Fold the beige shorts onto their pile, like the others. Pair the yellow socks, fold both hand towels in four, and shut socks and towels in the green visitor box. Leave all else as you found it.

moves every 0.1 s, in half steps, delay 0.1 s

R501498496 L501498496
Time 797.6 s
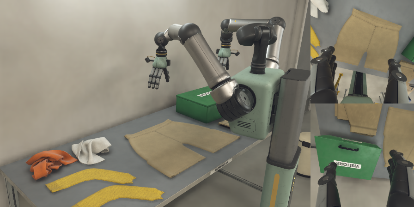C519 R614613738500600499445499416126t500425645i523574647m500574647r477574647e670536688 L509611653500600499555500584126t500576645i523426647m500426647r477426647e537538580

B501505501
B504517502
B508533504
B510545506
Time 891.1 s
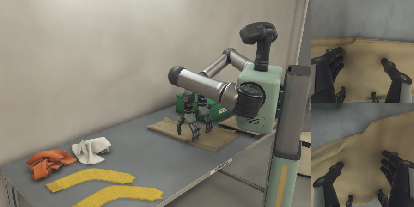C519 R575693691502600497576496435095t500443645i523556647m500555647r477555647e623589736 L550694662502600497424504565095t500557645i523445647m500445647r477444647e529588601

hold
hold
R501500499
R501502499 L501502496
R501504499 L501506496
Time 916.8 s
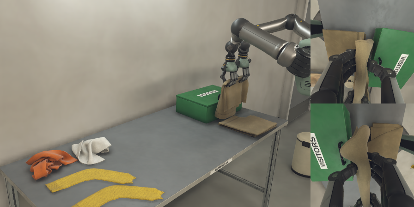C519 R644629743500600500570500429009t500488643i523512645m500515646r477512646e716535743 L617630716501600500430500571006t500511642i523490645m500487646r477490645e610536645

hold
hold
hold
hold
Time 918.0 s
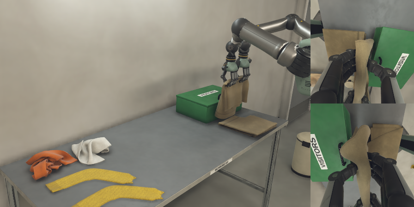C519 R645629743500600500570500429009t500488643i523512645m500515646r477512646e717535743 L618630717500600500430500571006t500511642i523490645m500487646r477490645e610536645

hold
hold
hold
hold
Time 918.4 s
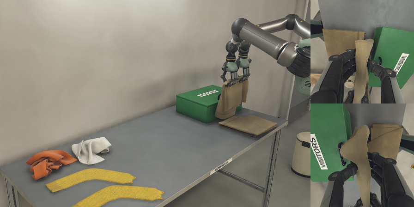C519 R645629743500600500570500429009t500488643i523512645m500515646r477512646e717535743 L618630717500600500430500571006t500511642i523490645m500487646r477490645e610536645

hold
hold
hold
hold
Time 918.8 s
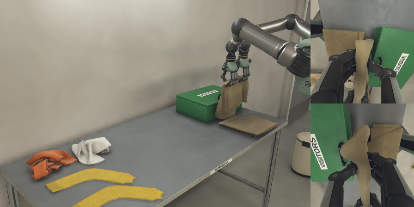C519 R645629743500600500570500429009t500488643i523512645m500515646r477512646e717535743 L618630717500600500430500571006t500511642i523490645m500487646r477490645e610536645

hold
R504500496 L501502496
R505506494 L504506493
R507512493 L505512491
R507516490 L508516491
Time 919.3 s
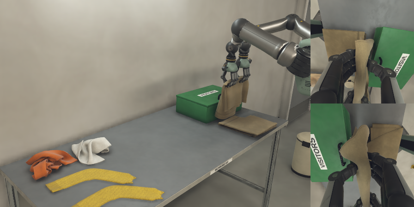C519 R646630743500600500570500429009t500488643i523512645m500515646r477512646e717536744 L619631717500600500430500571006t500511642i523490645m500487646r477490645e610537645

R508522488 L511522488
R511526488 L512526487
R512526487 L512528487
R514528485 L514526485
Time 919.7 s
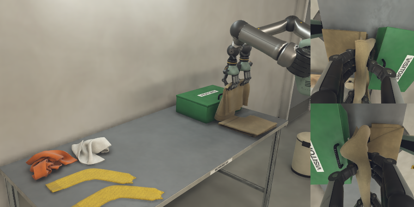C519 R647636741500600500570500429009t500488643i523512645m500515646r477512646e718539745 L621636715500600500430500571006t500511642i523490645m500487646r477490645e608540645

R514528485 L515526484i500505499
R512526484 L512526484
R512524484 L512526484
R514522483 L512524484r500505499
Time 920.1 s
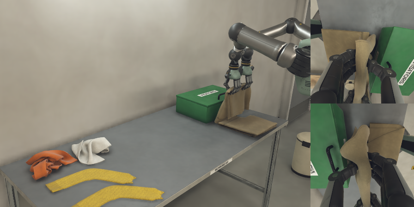C519 R650642738500600500570500429009t500488643i523512645m500515646r477512646e719542747 L623643712500600500430500571006t500511642i523491646m500487646r477490645e606543645

R515522484 L515522481i500504498
R516524483 L515522481
R516524480 L518524481t500490496
R518524478 L519526480i500504498
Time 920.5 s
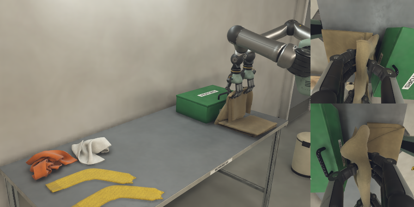C519 R653648735500600500570500429009t500488643i523512645m500515646r477512646e720545748 L627648709500600500430500571007t500511642i523491645m500487646r477491646e605546645

R518526478 L519526477
R521526478 L518526478
R521524478e499510501 L519526477
R519524480 L521524478
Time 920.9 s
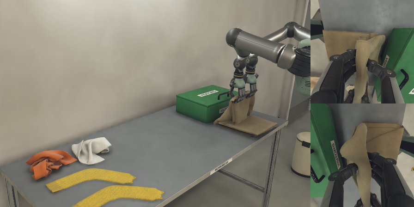C519 R657654731500600500571500429009t500488643i523512645m500515646r477512646e721548749 L631654705500600500430500571007t500511643i523491645m500486646r477491646e604550644

R518524478 L519524480
R518522478 L518524478
R518522478 L516522480
R518522481 L516522480
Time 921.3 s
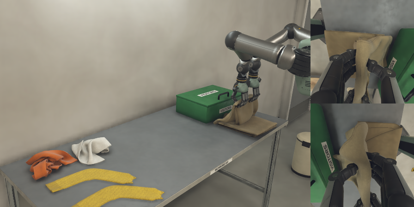C519 R661659727500600500570500429009t500488643i523512645m500515646r477512646e722551750 L635660701500600500430500571007t500511643i523491645m500486646r477491646e603553644

R518524481 L516524480e502512504
R516524480 L516524480
R516522480 L518522481
R519524480 L519524480
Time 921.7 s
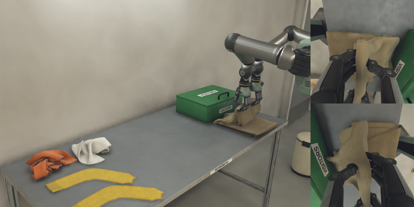C519 R665665724500600500570500429009t500488643i523512645m500515646r477512646e722555751 L638666697500600500430500571007t500511643i523491645m500486646r477491646e603556645

R521526478 L519526477
R519526480 L518526478
R519526477 L519526480
R518524478 L521526478
